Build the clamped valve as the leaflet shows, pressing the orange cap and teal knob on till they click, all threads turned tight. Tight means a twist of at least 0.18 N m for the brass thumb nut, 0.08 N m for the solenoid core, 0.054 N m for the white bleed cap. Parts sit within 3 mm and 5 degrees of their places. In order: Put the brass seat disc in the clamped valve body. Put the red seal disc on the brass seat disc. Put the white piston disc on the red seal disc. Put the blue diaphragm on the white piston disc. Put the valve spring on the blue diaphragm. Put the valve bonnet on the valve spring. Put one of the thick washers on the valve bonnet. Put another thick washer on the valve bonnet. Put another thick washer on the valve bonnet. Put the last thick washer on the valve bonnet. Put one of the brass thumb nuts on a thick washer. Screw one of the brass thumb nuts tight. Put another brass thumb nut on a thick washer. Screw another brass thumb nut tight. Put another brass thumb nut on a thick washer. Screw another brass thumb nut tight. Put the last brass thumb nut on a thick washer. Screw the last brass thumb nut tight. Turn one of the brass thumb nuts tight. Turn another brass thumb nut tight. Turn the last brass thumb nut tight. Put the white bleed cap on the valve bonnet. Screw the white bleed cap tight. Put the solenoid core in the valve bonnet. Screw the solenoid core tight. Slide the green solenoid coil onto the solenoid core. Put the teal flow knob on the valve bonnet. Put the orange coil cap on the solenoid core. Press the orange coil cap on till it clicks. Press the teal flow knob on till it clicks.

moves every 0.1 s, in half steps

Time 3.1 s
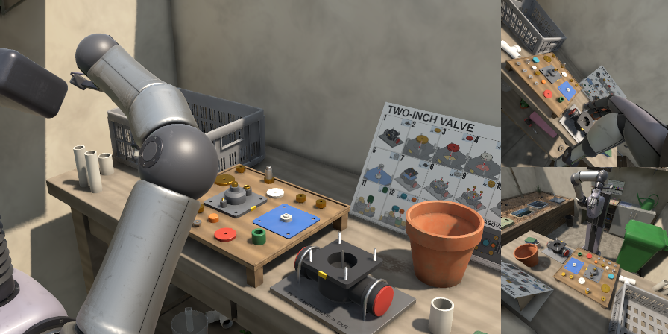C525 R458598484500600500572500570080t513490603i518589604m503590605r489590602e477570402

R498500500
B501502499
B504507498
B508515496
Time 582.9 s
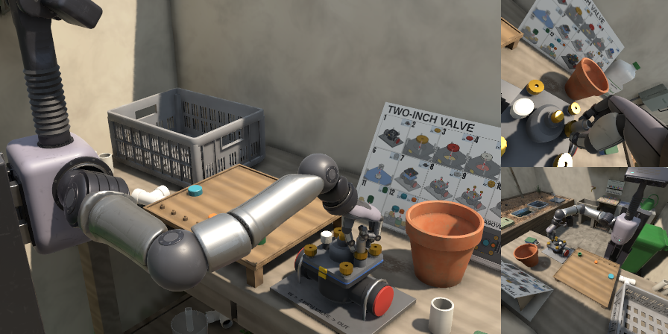C525 R547656490500600500594500535009t512524604i513555606m505536559r492534553e468623434

Rr500500501
Rt501500500m500500502r500500502
hold
Rt501504500i500495500m500500503r500500502
R498500502500502500500i500494500
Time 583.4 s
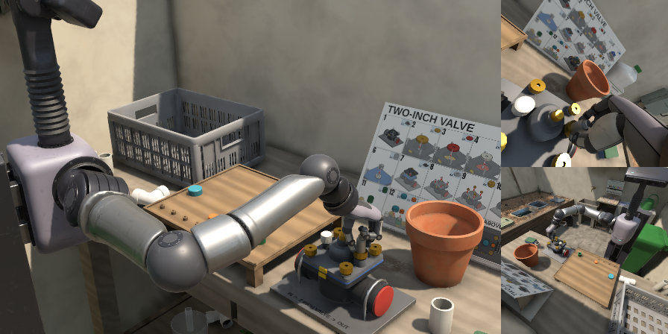C525 R547656490501600500593499537008t512524604i513555606m505536561r492534555e468624434

R498500502500512500500t500504500i500496500
R498500502500544502500t500502500i500495499
R498502504500582502500t501508497i502489496m500500499r500500498
R500502504500614502500t502514495i503483493m500500497
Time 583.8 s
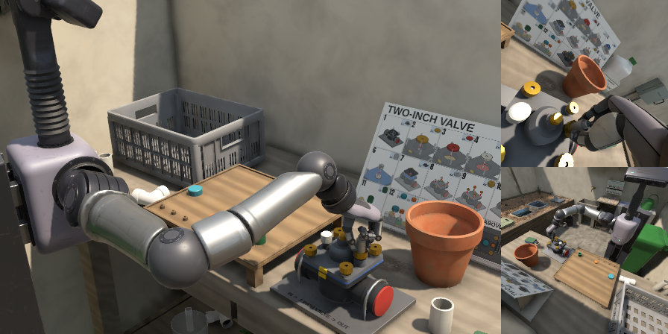C525 R547656490500600500596500527006t512526605i513553606m505536562r492534556e469622435

R498500504500628500500t502516494i503481492r500500497
R498500504498612498500m500500497
R498498502498586496500i503483494m500500497r500500498
R498498502498564496500t503515495r500500498
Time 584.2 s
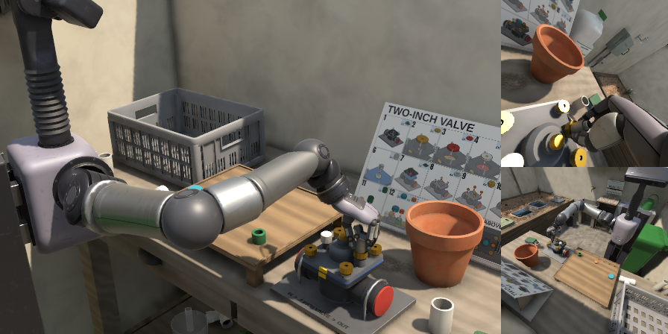C525 R547656490500600500592500462004t511527604i513552605m506537558r492534552e474610442

R498498502500554498500m500500497r500500498
R498498502500550500500t503510497i502488496r500500498e522474537
R498500502500554500500t503506499i501492498m500500498r500500498
R500500502500576500500m500501498r500500498
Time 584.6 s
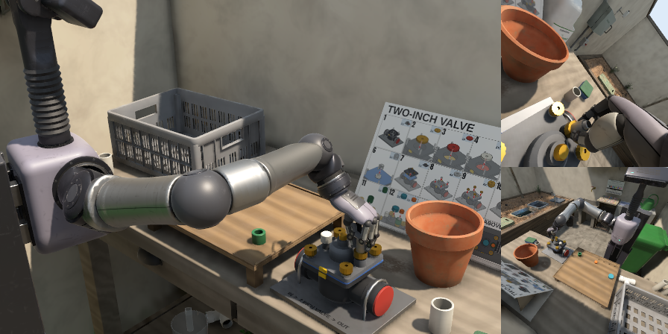C525 R547656490500600500578500437005t512526604i513552605m506537555r492534550e478605449

R500500502500602500500r500501498
R500500502500624500500t502507498
R500500504500630500500t502506498i501494498
R500500504500600500500t500502500i500498500r500500501
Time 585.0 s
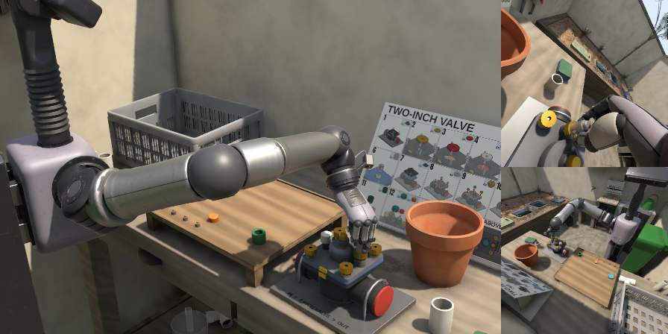C525 R547656490500600500530500405006t512525604i513551606m506538553r492535548e484600463

R498500504498554500500t500499500i500501500r500499501
R498498502498484500500t501498500i500502500
R496498502500424500500t501497500i500503500
R496496502500382500500
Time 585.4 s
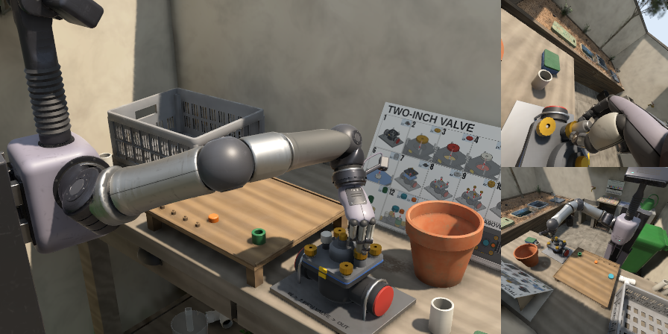C525 R548657490500600500520500402009t512524604i513554606m506538553r492534549e485600465

R496496502500364500500t500499500
R496498502500358498500m500500502r500500503e445554380
R496498504500358498500m500498504r500500504
R496498504500358498500i500500499m500499506r500500505
